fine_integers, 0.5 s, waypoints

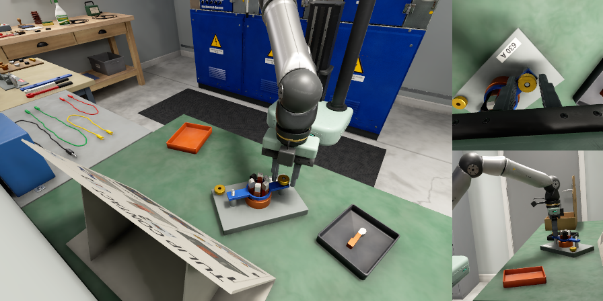R 585 193 77, 0 0 -100, -23 97 0, 34. Camera 993 332 486, -63 -48 -62, -59 80 -2
58469,19280,7653,3634,-31190,21,3370

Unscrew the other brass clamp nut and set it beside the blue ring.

58532,19233,7617,-14236,-27987,15,3370
